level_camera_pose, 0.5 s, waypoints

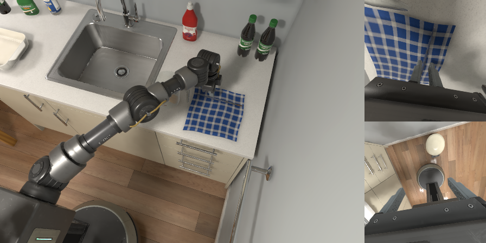R -228 791 -124, 0 100 0, -31 0 -95, 110. L 114 985 608, 16 99 -5, 30 0 95, 18. Camera 1960, -2 90 43, 100 2 0
R443698219500600500469500405110 L528746402516599495530500595018

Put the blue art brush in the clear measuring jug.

L528758402
